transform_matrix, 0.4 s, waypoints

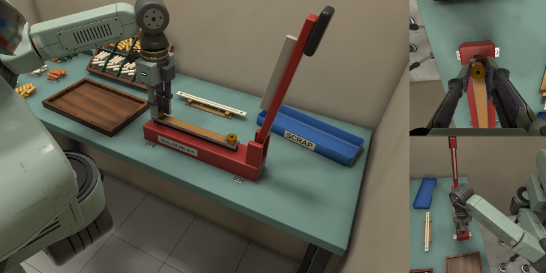R 555 184 94, 0 0 -100, 97 23 -1, 24. Base. Camera 157 -396 577, 54 55 -64, 73 -68 3
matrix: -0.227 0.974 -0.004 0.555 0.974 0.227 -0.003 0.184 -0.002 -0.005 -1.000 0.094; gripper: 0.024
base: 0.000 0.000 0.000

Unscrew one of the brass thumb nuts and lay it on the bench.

matrix: -0.043 0.999 -0.004 0.555 0.999 0.043 -0.003 0.184 -0.002 -0.004 -1.000 0.094; gripper: 0.039
